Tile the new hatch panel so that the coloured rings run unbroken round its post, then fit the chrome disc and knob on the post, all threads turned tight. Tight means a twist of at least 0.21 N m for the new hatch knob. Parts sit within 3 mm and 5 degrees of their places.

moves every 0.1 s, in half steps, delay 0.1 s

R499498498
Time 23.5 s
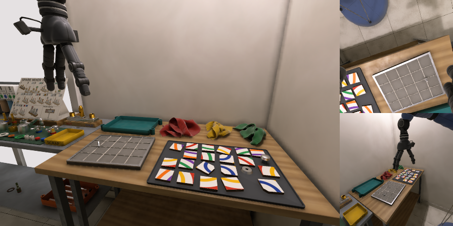C517 R425514366500600500418500557152t500408677i515590678m485590678e523412320

B500502500
B500508500
B499517500
B499526501
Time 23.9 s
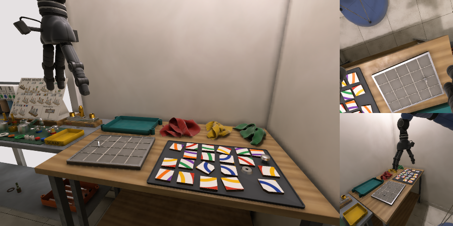C517 R423514367500600500418500557152t500408677i515590678m485590678e520412322

B499534501
B498541501
B498547501
B498553502
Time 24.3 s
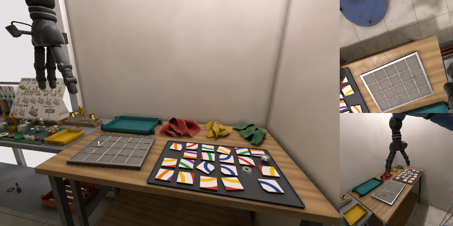C517 R407514377500600500418500557152t500408677i515590678m485590678e505412332

B498558502
B497563502
B497565501
B497568502
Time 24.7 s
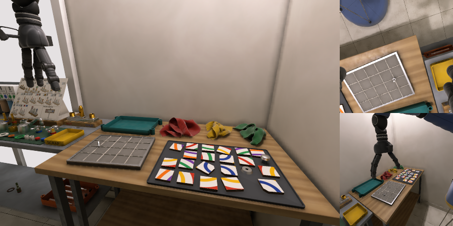C517 R384514391500600500417500556152t500408677i515590678m485590678e483412346

B498569502
B498569502
B497566502
B497564502
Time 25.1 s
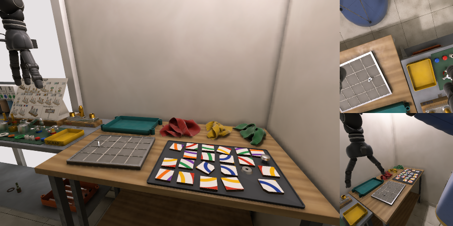C517 R358515407500600499417500556152t500408677i515590678m485590678e458412362

B497561501
B498555501
B498551502
B498544502
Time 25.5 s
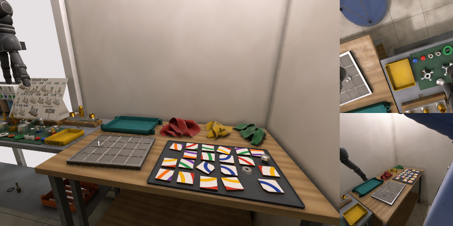C517 R337514419500600499417501556152t500408677i515590678m485590678e437412375

B498538501
B499529500
B499521500
B500512501
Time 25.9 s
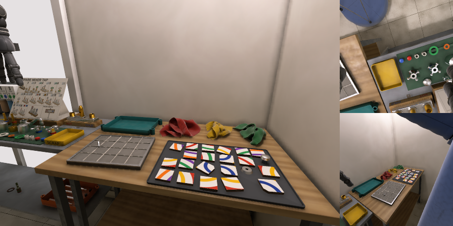C517 R325514426500600499417500555152t500408677i515590678m485590678e425412382

hold
hold
hold
hold
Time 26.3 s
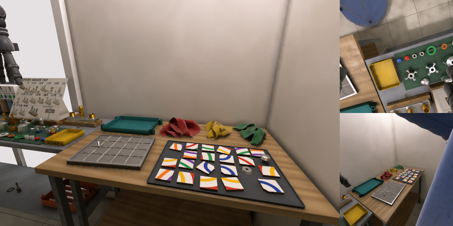C517 R325514426500600500417500555152t500408677i515590678m485590678e424412383

hold
hold
hold
hold
hold
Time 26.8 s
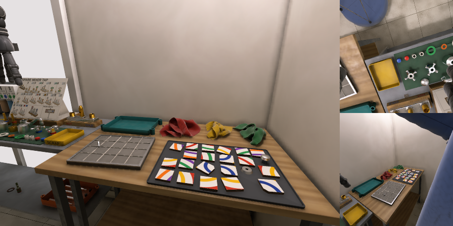C517 R324514427500600500417500555152t500408677i515590678m485590678e424412383

hold
hold
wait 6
R511500495t500506500i500494500m500494500e511494495
R525504492t500512500i500488500m500488500e523482485
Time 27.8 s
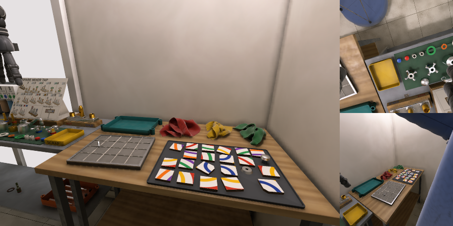C517 R325514426500600500417500555152t500408677i515590678m485590678e425412382

R548510487502498499500t500511500i500489500m500489500e539466471
R572516482502496499500t500510499i500490499m500490499e557456460
R597520477501496502500t500507499i500489499m500489499e585472462
R615524474499494502500t500506500i500489500m500489500e607496468
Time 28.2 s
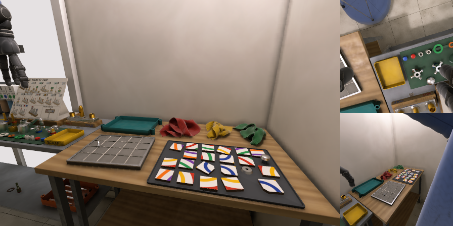C517 R337518424501600501416500554130t500422677i515575678m485575678e436404375

R627526472498494501500t500506500i500488500m500488500
R629526469500494500500t500507500i500487500m500487500
R627526470t500508500i500488500m500488500e613512460
R622526469499496498500t500508500i500488500m500488500e601510455
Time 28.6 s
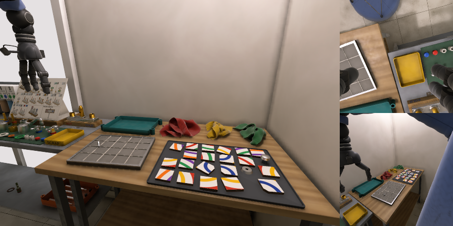C517 R364524418499600501413499550107t500431677i515560678m485560678e462406367

R621526472499494498500t500508500i500488500m500488500e598514452
R622526474499494498500t500509500i500488496m500488496e599516447
R624526473499494498500t500509500i500488490m500488490e595516442
R625526471498494499500t500510500i500487483m500487483e594520438
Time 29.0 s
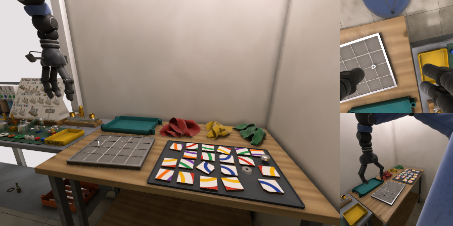C517 R391530412499600501411499547082t500440677i515545676m485545676e484409355

R624526473499494498500t500510500i500489486m500489486e589522435
R622526474499496498500t500511494i500491492m500491492e584522433
R623526471499496498500t500512488i500497497m500497497e580524428
R621524472499494498500t500512484i500497499m500497499e576524425
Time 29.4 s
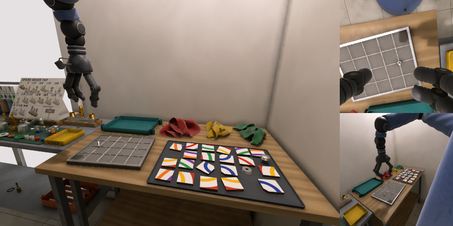C517 R419536406499600500410499543055t500454674i515532661m485532661e503414339

R624526473499494498500t500512487e574526421
R624526473499494498500t500508497e571530422
R624526473499494498500t500502504i500495499m500495499e564530422
R624526473t500497502i500499500m500499500e559530419
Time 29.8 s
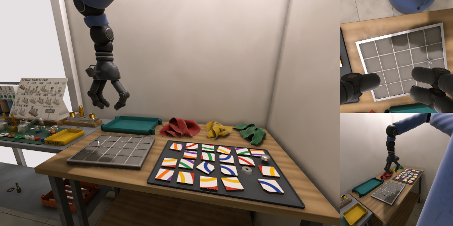C517 R446542400499600500408499539040t500467661i515530660m485530660e518420321

R624526473501496496500t500500496e553532421
R625524473501494496500t500502495e551532420
R625524471499494498500t500503497e545532422
R625524473499494498500t500503499i500499500m500499500e542532425
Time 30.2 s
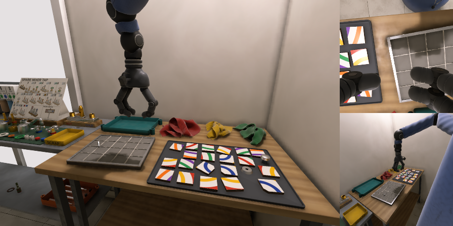C517 R474548394499600500406499535039t500467659i515529660m485529660e529426303

R622526474501494498500i500501500m500501500e539544430
R622526474t500501500e539550430
R625526473499496498500e533544436
R624522475499494498500e523532445
